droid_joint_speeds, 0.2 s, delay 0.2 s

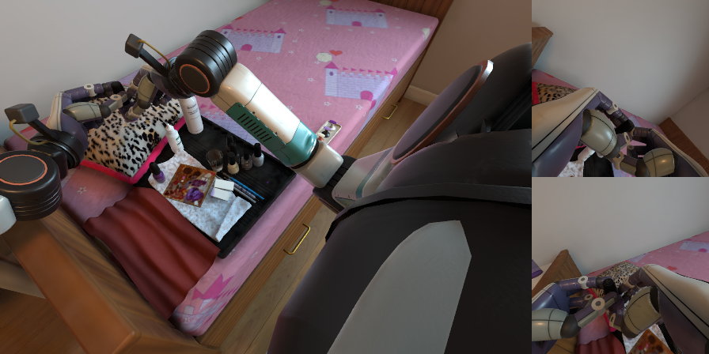R joints 20 28 0 123 29 -74 71, 574 -219 292, 41 64 -65, 82 -58 -5, 23, tips 15 29 121, 24 68 123, 6 66 122, -8 29 69, -16 30 59. L joints 87 18 -106 93 147 27 22, 581 -208 329, -1 -99 -14, -100 1 1, 14, tips 15 -32 122, 24 -60 122, 8 -61 122, -8 -29 64, -17 -31 56. Torso joints 298. Camera 117 -58 615, 36 -47 -81, -79 -61 0

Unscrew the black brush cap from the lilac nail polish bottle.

[-0.01, 0.01, 0.01, 0.01, 0.00, 0.00, 0.00, 0.91, 0.005, 0.020, -0.012, -0.003, -0.014, -0.002, 0.000, -0.006, 0.000, 0.000, 0.000, 0.000, -0.001, 0.003, -0.005, 0.02, -0.01, -0.02, 0.01, 0.03, 0.03, -0.02, 1.00, -0.033, 0.170, 0.110, 0.020, -0.103, 0.040, 0.006, -0.072, 0.035, -0.001, 0.001, 0.005, 0.000, 0.000, 0.000, 0.000]
